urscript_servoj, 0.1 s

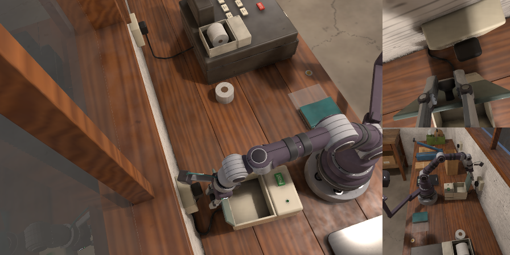R joints -44 37 1 64 5 62 0, 275 258 198, 22 18 -96, 64 -76 0, 21. Camera 173 380 878, 31 -35 -89, -88 -46 -12
servoj([-0.7653, 0.6408, 0.0239, 1.1175, 0.0901, 1.0889, -0.0048])
rq_move(196)

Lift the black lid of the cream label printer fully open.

servoj([-0.7688, 0.6417, 0.0236, 1.1158, 0.0917, 1.0900, -0.0032])
rq_move(160)
